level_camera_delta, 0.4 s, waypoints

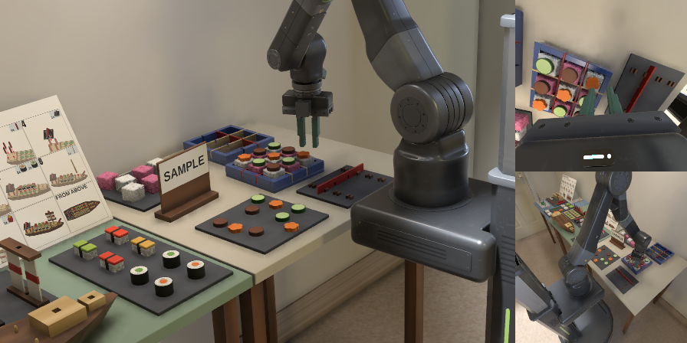R 78 715 1913, 0 100 1, 94 1 -34, 21. Base. Camera 800, -2 38 93, 100 6 0

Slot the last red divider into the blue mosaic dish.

R567526422499548500500 B500500500
